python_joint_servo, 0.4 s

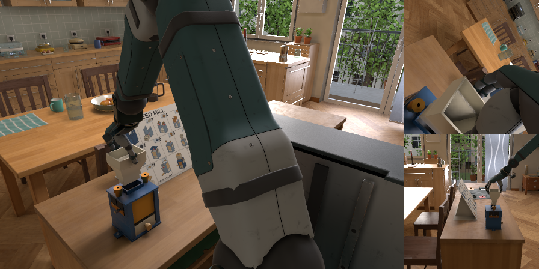R joints 109 29 105 7 -23, -138 -562 1071, -24 1 -97, -2 -100 -1, 67, tips 14 6 124, 24 88 126, 6 88 125. Torso joints 739. Base. Camera 267 89 1474, -69 -60 -42, -66 75 1
arm.servo_j([1.911, 0.512, 1.835, 0.118, -0.399])
arm.gripper.move(0.067)
arm.move_thumb(0.014, 0.006, 0.124)
arm.move_index(0.024, 0.088, 0.126)
arm.move_middle(0.006, 0.088, 0.125)
torso.move(0.739)
base.move(0.000, 0.000, 0.000)

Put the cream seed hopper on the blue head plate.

arm.servo_j([1.922, 0.521, 1.817, 0.123, -0.409])
arm.gripper.move(0.052)
arm.move_thumb(0.015, 0.021, 0.124)
arm.move_index(0.024, 0.080, 0.125)
arm.move_middle(0.006, 0.081, 0.124)
base.move(0.000, 0.000, 0.001)
